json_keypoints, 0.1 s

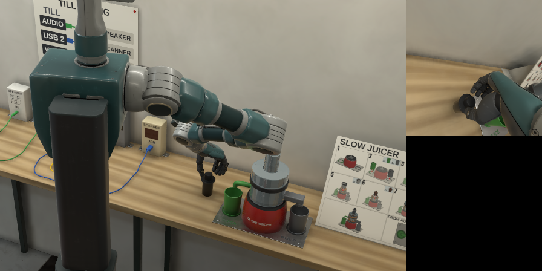R 436 -297 855, 1 0 -100, 56 -83 1, 34, tips 15 22 125, 21 71 126, 4 71 126, -13 73 122, -27 76 109. Base. Camera -1188 -296 1989, 85 1 -52, 5 -100 6
{"arm": {"points": [434.2, -297.0, 975.1, 420.3, -274.7, 854.9, 450.8, -319.4, 855.3], "thumb": [14.8, 21.9, 124.5], "index": [21.2, 71.0, 125.7], "middle": [3.8, 71.0, 125.6], "ring": [-12.5, 73.1, 121.5], "little": [-27.4, 76.1, 109.4]}, "base": [0.0, 0.0, 0.000]}

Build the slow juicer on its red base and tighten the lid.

{"arm": {"points": [434.5, -296.9, 964.4, 423.6, -278.6, 844.2, 448.8, -315.6, 844.6], "thumb": [14.8, 25.8, 124.5], "index": [21.2, 65.0, 125.7], "middle": [3.8, 65.0, 125.6], "ring": [-12.5, 68.1, 121.5], "little": [-27.4, 72.9, 109.4]}, "base": [0.0, 0.1, 0.000]}
